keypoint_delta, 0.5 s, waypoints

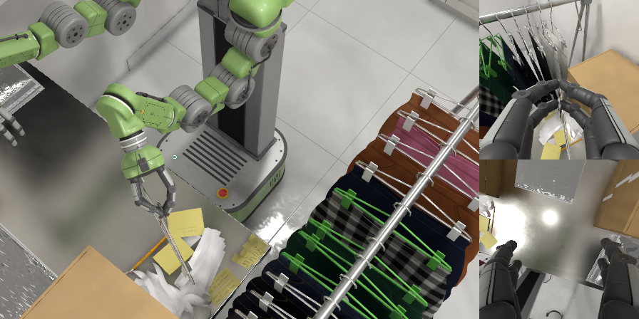R -640 1551 868, 4 99 -15, -93 9 36, 126, tips 18 -74 147, 18 74 147, -18 74 147, -18 -74 147. L -159 1372 568, 36 59 -72, -92 8 -39, 0, tips 18 7 146, 18 -6 146, -18 -7 145, -18 7 145. Camera 1905, 1 89 45, 100 -1 0

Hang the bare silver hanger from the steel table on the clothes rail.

R500500500500500500500500500 L552411525530468491528471496t500496499i500505498m500501499r500499500
